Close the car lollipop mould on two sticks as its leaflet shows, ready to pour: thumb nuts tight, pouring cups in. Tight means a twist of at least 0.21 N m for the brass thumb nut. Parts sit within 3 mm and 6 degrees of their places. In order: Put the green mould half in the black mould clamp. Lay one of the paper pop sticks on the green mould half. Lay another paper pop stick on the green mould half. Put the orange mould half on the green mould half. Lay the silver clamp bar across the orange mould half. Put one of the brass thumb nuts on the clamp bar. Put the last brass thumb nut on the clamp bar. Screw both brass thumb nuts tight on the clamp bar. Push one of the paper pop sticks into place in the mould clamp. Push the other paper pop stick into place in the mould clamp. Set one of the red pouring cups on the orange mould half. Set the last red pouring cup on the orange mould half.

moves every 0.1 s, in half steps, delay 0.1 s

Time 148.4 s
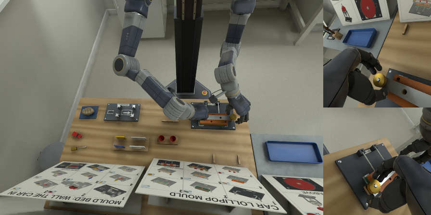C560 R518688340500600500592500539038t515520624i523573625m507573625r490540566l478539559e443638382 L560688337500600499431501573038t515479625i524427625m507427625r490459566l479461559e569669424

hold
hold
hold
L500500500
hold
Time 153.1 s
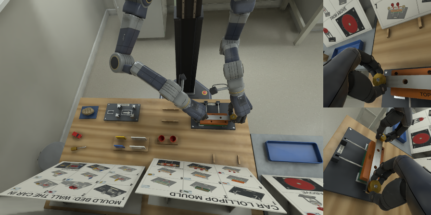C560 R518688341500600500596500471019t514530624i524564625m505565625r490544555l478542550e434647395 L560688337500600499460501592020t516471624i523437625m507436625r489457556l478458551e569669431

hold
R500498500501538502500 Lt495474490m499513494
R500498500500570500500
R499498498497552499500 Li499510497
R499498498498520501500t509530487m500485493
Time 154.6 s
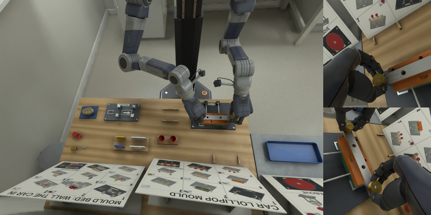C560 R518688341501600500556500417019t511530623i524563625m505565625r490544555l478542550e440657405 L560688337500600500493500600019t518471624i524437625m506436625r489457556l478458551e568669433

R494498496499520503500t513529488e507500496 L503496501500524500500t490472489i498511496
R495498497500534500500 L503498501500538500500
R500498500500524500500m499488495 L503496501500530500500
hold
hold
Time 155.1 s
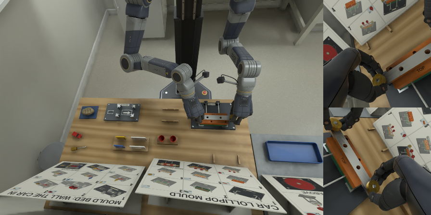C560 R517688340500600500542500409019t514529624i523565625m507563624r490544555l478542550e442658405 L560688337500600500512500599019t518471624i523437625m506436625r489457556l478458551e568669433

R501498502500502500500 Lt488472488
L504496501499504498500
L504498501499516498500
R503498501501504502500 L504498501500526500500
L504496501498520501500
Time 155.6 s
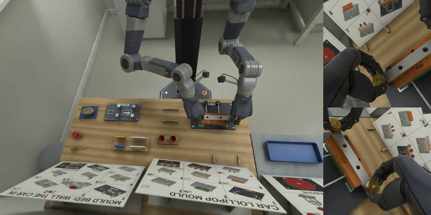C560 R517688340500600500541500409019t514529624i523565625m507563624r490544555l478542550e442658405 L560688337500600500519500598019t518471624i523437625m506436625r489457556l478458551e568669432

hold
L504496501500504500500
hold
Rt511531487m499490496 Lm500514495
Lt488471488i499510497
R503498501500512500500 L506498500500512500500m500514494
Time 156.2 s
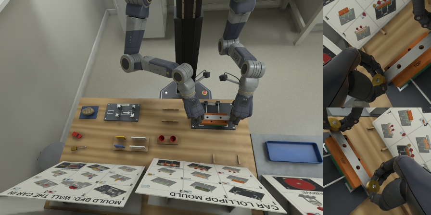C560 R517688340500600500540500408019t514529624i523565625m506563624r490544555l478542550e442658405 L560688337500600500525500597019t518471624i523438625m506435625r489457556l478458551e568669432

R503498501500520500500 L506498500500522500500
R503498501500516500500 Lt489473489i499508498
L506498498500506500500
Lt488475490i498507498m501513495
Rt514530487 Lt488476490i498506498
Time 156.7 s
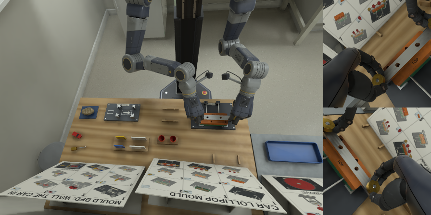C560 R517688340500600500532500405019t512530624i523565625m506563625r490544555l478542550e444658405 L560688337500600500533500594018t519470624i524439625m505435625r489457556l478458551e568669431

L506498498499504498500t489477491i499505498m501512495
L506498498499514498500t489478491i499505498
L506498498500522500500
Lt489478491i499502499
Lt489476490i499503499m499513494
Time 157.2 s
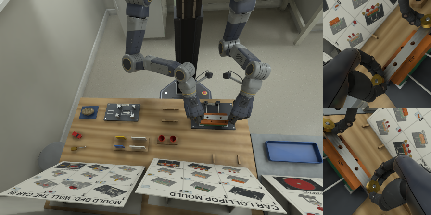C560 R517688340500600500532500405019t512530624i523565625m506563625r490544555l478542550e444658405 L559689337500600500543500590017t518470624i524441624m507435625r489457556l478458551e569669429

Lt489475489m499514494
Lt488474489i499504499
Rt512523492i498487496m500493497 Lt496481494i500503499m499511496
Rt504508498i499496499m500497499 Lt496493498i500501500m499504499
Rt500499500i500501500m500501500 Lt500501500i500499500m500499500
Rt500498500i500502500m500502500 Lt499502500i500497500m500498500
Rt501497500i500503500m500503500 Lt498503500i500496500m500497500
Rt501497500i500504500m500504500 L506498500500502500500t497503500i500496500m500496500
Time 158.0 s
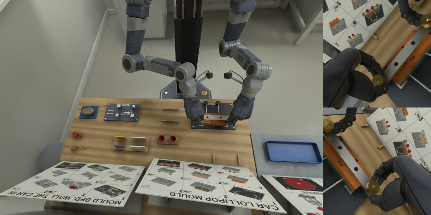C560 R517688340500600500531500405024t511526624i523567625m507565625r490544555l478542550e444658405 L560688337500600500543500590023t522473625i524438624m508433625r489457556l478458551e569669429

Rt503493500i500506500m500507500r500498504l501498502 Lt494506500i500491501m500494500r500501504l501502504
Rt503493500r500497506l501498505 L501500502500500500500t494506500i499490501m499495500l500501503
Rt502496500m500504500r500498507l500499504 Lr500502507l501502505
Rt501500500l500499505 Lt499501500i500497500r500500504l500500503
Rr500499504 Lr500500503l500500503
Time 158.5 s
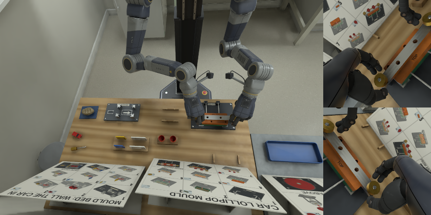C560 R518688340500600500531500405038t514519624i523573625m507572625r490541561l478540554e444658405 L561688336500600500543500590039t515480625i523427625m507427626r490459560l478460555e569669428

R499500503r500500502l501500504 Li500501500r500500502l500500502
Rr500500502l501500502 Lr500500502
Lr500500502l501500501
R501500502500492500500l500500501 L499500503500494500500l501500501
R501500502500454500500 L499500503500462500500r500501501
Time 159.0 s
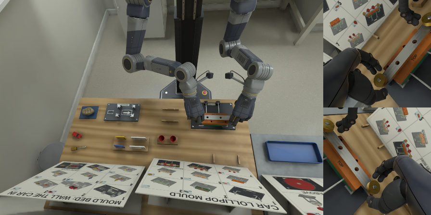C560 R518688340500600500531500405038t515520624i523573625m507573625r490541565l479539559e444658405 L561688336500600500543500590038t515480625i523427625m507426626r490459565l478460558e569669428

R499500503500416500500e448470481 L499500503500428500500
R496498501500400500500 L499498503500416500500
R496498501500396500500 L498498501500414500500
R498498501500398500500 L498498501500414500500
R500498500501402497500 L500498500500418500500
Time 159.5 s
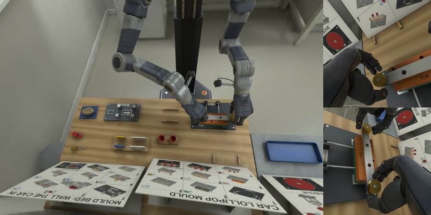C560 R517689340499600500591501458038t515520624i523573625m507573625r490541566l478539560e433646395 L560688337500600500476500597038t515480625i523427625m507426626r490460566l479461559e569669431

R503496501501432497500i501500500 L503498501497444499500
R503496501499472498500 L501498502499478498500
L499498504500496500500
hold
hold
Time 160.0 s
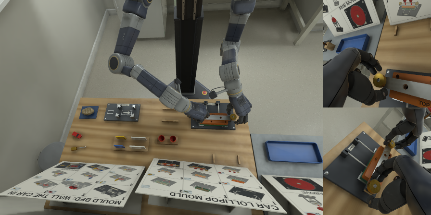C560 R518688340500600500600500497038t515520624i524573625m507573625r490541566l478539560e434643389 L560688337500600499445501584038t515480625i523427625m507426626r490460566l479461559e569669428

hold
Rt500506500i500494500m500494500 Lt500493500i500507500m500507500
Rt500511500i500489500m500489500 Lt500487500i500512500m500513500
Rt500511500i500489500m500489500 Lt500495500i500504500m500504500
Rt501500500i499500500m500501500 Lt501488497i500504499m499504498r500500499l500500499
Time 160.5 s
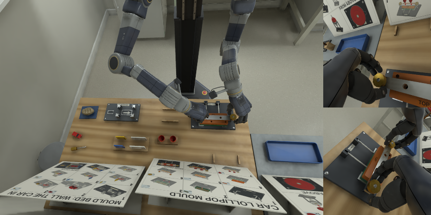C560 R518688340500600500600500496027t515526624i524568625m507567625r490541566l478539560e435643389 L560688336500600499446501584027t515474625i523433626m507433626r490460566l479461559e569669428

Rt501510497i498496498m499497498r500500499l501500498 L501500502t502476491i499508496m499509494r500500497l500500497
Rt503523491i498490496m499491495r500500497 Lt504466486i498515495m499515493
R499498503t503530488i498484495m499486494l501500497 L502498499500500500500i498514495r500500497
Rt503528489i498484495r500500497 Lt504467486i498516495m500515494r500500497l501499498
Rt503529488i497481494m500485494r500500497l501500497 Ll501499498
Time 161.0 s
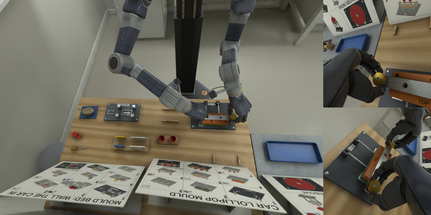C560 R517688340500600500600500496020t515530623i524567625m506565624r490541563l479539557e434643389 L560689337500600500446500584021t514471624i524435625m506435624r490460563l478460556e569669428

Rm500485494 Lr500499497l501499498
Rt504530488r500500497l500500498 Lr500499497l500500498
Rl500500498
Rr500501497l500500498 Lt505467486r500499497l500500498
hold
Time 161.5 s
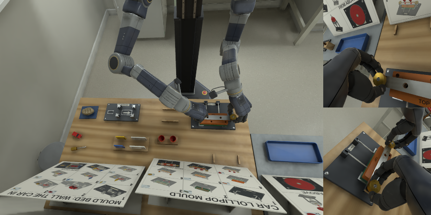C560 R518688340500600500600500496020t515530624i523566625m506564624r490540559l479539554e435643389 L561689337500600500446500584020t514471624i524436625m507436624r490459558l479460553e569669428

Rt503530487r500501498l500501499
Lm499513495r500499499l500499499
R499498503500514500500 L500496500500514500500
R499498503500550500500r499501499l500501499 L500498500500550500500
R499498503500564500500 L500496500498566501500
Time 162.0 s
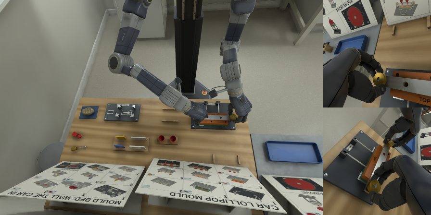C560 R517688340499600500598501479019t512531623i523566625m506564624r490542557l478540552e433645393 L561689337500600501460499592020t517471624i524435625m506437624r490458556l478458551e569669431

R501496502499540498500 L497496499498540501500t502468486m500511495r500499500
L497496499498512501500t498469487i497517494m500510496
Rt511530488i498485495r500501499l500501500
Lt497470488
R500498500500510500500t512529489 L497496499498510501500
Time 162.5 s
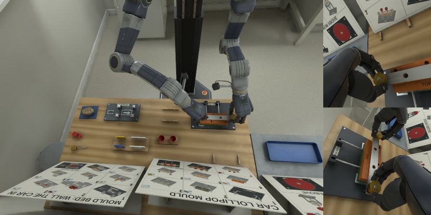C560 R518688340500600500593500463019t509531623i524564625m506564625r490543556l478542551e433647396 L561688337500600500477500597019t520470624i524435625m505437624r490457556l478458551e568669433

R500498500500534500500 L497498499500532500500t496471488
R498496501500546500500t512528489i497486495m499486494e504516518 L497496499500542500500
R499496503498528501500m499487494 L496496499498526501500t494471488i498516494m501509496
Rt515527489 L496496499498510501500
R499498503500502500500t515526490 L494496500t492470488m501507497
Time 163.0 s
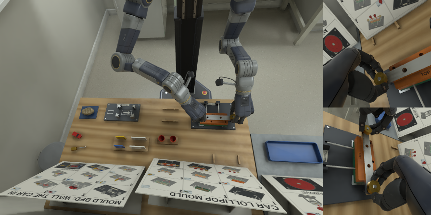C560 R518688340500600499582500442018t508531623i524564625m506564624r490543556l478542551e433650399 L561689337500600500498500600019t521471624i524435625m505439624r490457556l478458551e568669433

Rm500488495
Rt510516495i498492497m500493497 Lt495482494i498510497m501504498
Rt501503499i500498499m500500501 Lt499497500i500502500m500501500
Rt499499500i500501500m500503501 Lt500501500i500499500m500499500
Rt499498500i500502500m500504500 Lt500502500i500497500m500497500
Rt500497500i499503500m500504500 Lt499502499i500496500m500497499
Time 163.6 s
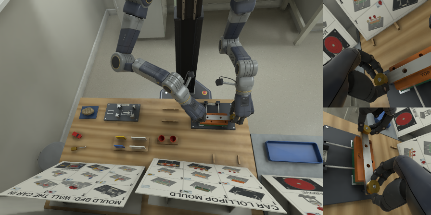C560 R518688340500600500581499442021t508529623i525566625m506565625r490543556l478542551e433650399 L561688336500600500499500600023t521474625i524435625m504437625r490457556l478458551e568669433

Rt502493500i499506500m500506500r500499501l500499501 Lt499505499i500493500m500494500r500501501l500501501
Rt504490500i499509500m500509500r500499502l500500503 Lt496507500m501491501r500500503
Rt505492501i500506500m500507500r500498506l500499504 Lt495505500r500501504l501502505
Rt504496501i500503500r500499504l501498506 Lt496502500r500503504l501501504
Rt503499501r500498504 Lm501499500r500503504l501502504
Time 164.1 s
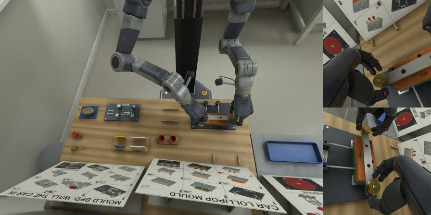C560 R517688340500600500581500442041t512519624i524575625m506575625r490541560l478541555e433650399 L560688336500600500500500600038t517480624i524427625m505427625r490458560l478460554e568669433

Rr500498503l501500502 Lt499500500r500502504l500500504
Rr500499503l501500502 Lr500500502
R501498502t501500500 Lr500500502l500500502
Rr500501502 Lr500500502
R501492502 L501492502t499499500
R499480503 L501476502r500499501
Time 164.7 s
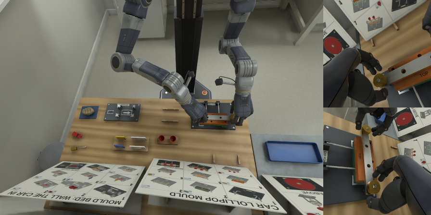C560 R518688340500600500581500442042t515518624i524575625m506575625r490540565l479540559e433650399 L560688337500600500499500600038t516480624i524427625m506427625r490461565l479461559e568669433

R495464504502502499500 L499460504500506500500
R487446506504504494500r500500501 L494452508500518500500
R471442507508512487500 L490458514500534500500
R441456513517522475500 L485478520500550500500
R420470520524530465500e466530581 L484494522500560500500
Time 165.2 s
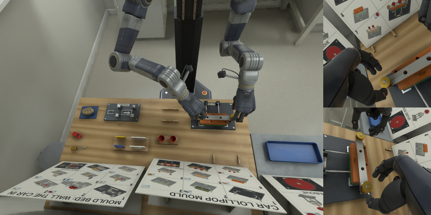C560 R514677341505600503579498438042t515518624i524575625m506575625r490540566l479540559e431649399 L559679338500600500513500599038t515479624i524427625m506427625r490460566l479461559e569669429

R415476522527532460500 L485502524500564500500
R416478521527532462500 L485504524500564500500
R422480519526530464500 L484502522500564500500
R434482517522524470500 L484504522500564500500
R452488514517518480500 L484504522500564500500
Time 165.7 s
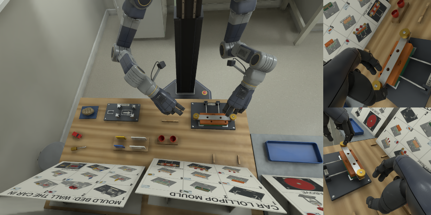C560 R492670347545587519552491415042t515518624i524575625m506575625r490540566l479540559e428659426 L554679344500600500571500570038t515479624i524427625m506427625r490460566l479461559e570669424

R472494509511510488500 L484504522500564500500
R489496506504504494500 L485502524500564500500e518494467
R496498501 L485504524500564500500
L486506521500564500500
R501500502 L485510520500556500500
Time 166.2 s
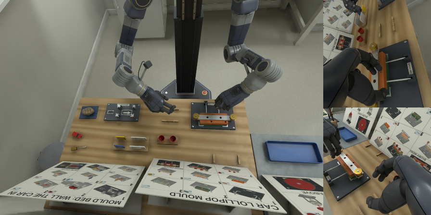C560 R487668348554582521546492411042t515518624i524575625m506575625r490540566l479540559e429660429 L550680350500600499598500522038t515479624i524427625m506427625r490460566l479461559e573668417

L490520514500536500500
L494524508500518500500
L499514504
hold
hold
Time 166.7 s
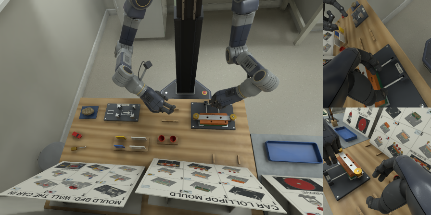C560 R487668348554582521546493411042t515518624i524575625m506575625r490540566l479540559e429660429 L548685353500600499600500491038t515479624i524427625m506427625r490460566l479461559e574667414

hold
hold
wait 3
L501510504t500494500i500506500m500506500
L501522504t500497500i500503500m500502500
L501532502t501491499i499503500m500504499r500500499
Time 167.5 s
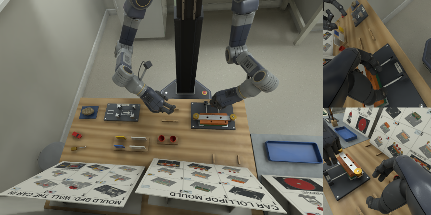C560 R487668348554582521546493411042t515518624i524575625m506575625r490540566l479540559e428660429 L548687353500600499600500492030t515476624i524431625m506431625r490460566l479461559e574667415

L501538502t500499500i500502500m500503500r500500501
L501536502t500497500i500504500m500504500
L501530502500500500500t499498501m500503501
L501522502i500504500m500504500
L501514502t500497500i500504500
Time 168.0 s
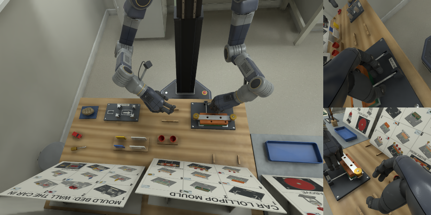C560 R487668348554582521546493411042t515518624i524575625m506575625r490540566l479540559e428660429 L548696353500600500600500492022t515472624i524434625m506434625r490460566l479461559e573668418

L501506502t501488497i499506499m500506498r500500498
Lt500498500i500501500m500501500r499500500
Lt501493498i500502499m500503499r500500499
Lt500505501i501499501m500498501r500500501l500500501
Lt500500501i500502501m500502501
Lt499500501i500502501m500503501
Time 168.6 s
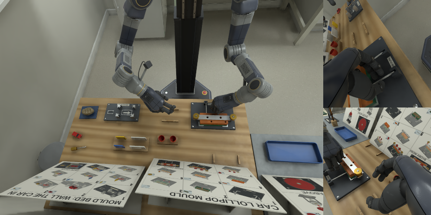C560 R487668348554582521546493411042t515518624i524575625m506575625r490540566l479540559e428660429 L548697353500600500600500492013t515466624i524439625m506439625r490460566l478461560e573668419

Li500505500m500504500
Lt500496500i500506500m500505500
Lt500496500i500506500m500505500
Li500506500m500505500
Lt500496500i500503500m500505500
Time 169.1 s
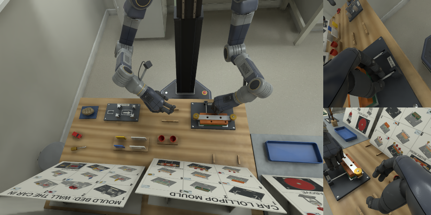C560 R487668348554582521546493411042t515518624i524575625m506575625r490540566l479540559e428660429 L548697353500600500600500492001t515462624i524446626m506446626r490460566l478461560e573668419

Lt500498499i499503499m500501499r500500499
Lt501494498i499504498m500502498r500500497l501499498
Lt501493498i499504498m500503498
Lt501493498i499505498m500504498r500500497l501500497
L501500504r500500497l500500497
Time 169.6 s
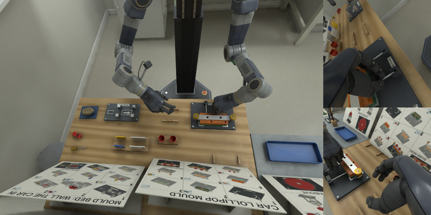C560 R487668348554582521546493411042t515518624i524575625m506575625r490540566l479540559e428660429 L548697353500600500600500492000t515461624i524447626m506446625r490460564l479460558e573668419

L500500506r500500497
L501500508r500500497l500500498
L503500509r500500497l500499498
hold
L501500504
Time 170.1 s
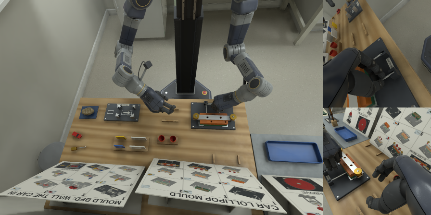C560 R487668348554582521546493411042t515518624i524575625m506575625r490540566l479540559e428660429 L548697354500600500600500492000t515460624i524447626m506447625r490460559l479460554e572668420

Lr500499499l500499498
hold
Rt500504500i500497500m501497500 Lt501495499i499504499m500502500l500500499
Rt500512500i500489500m501489500 Lt500498500i500501500m500501500l500500501
Ri500489500 Lt500501500i500499500m500499500r500501501
Rt500502500i499499500m500499500 Lt500502500i500498500m500498500l500500501
Rt501513496i499494498m499495498r500501498l500500499 Lt500503499i500497499m500497499
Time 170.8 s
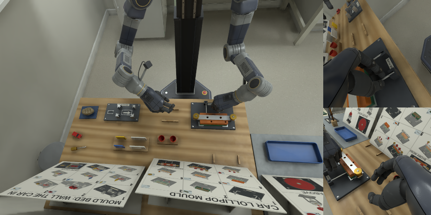C560 R487668348554582521546493411022t515528624i524566625m507566625r490540566l479540559e429660429 L548697354500600500600500492002t515462624i524445626m507445625r491460559l478459553e572668420

Rt500501500i500499500m500499500r500501500l500499500 Lt500504500i500496500m500496500
Rt501513497i499492499m500493499r500500498l500500499 Lt500506500i500492500m500493500r500500502l501501503
Rt502520492i498489497m500490496r500500497l500500497 Li499494500r500501503l501501504
Rt500499500i500501500m500500501r500500501l500500501 Lr499499504l500500503
Rt500503500i500498500m500498500r500501500l501500500 Lr499499504l500500502
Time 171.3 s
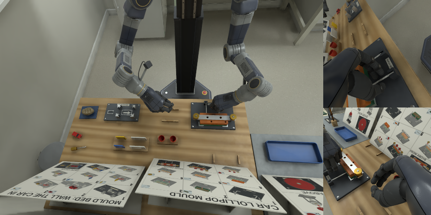C560 R487668348554582521546493411000t516546619i522557623m506557622r490540563l478539557e429660429 L548697354500600500600500492015t515468624i524438626m507438625r491461561l479460556e572668420

Rt499486505i501506502m500505503r500500502l500500502 Lr500499503l500500502
Rt500499501i500499500m500499500r499500500l501500500 Lr500500502
Rt499491502i501503501m500503501r500499501l500500501 L501496502r500500502
Rr500500501 L501480502l500501501
R503500503500498500500m500502501 L501460502
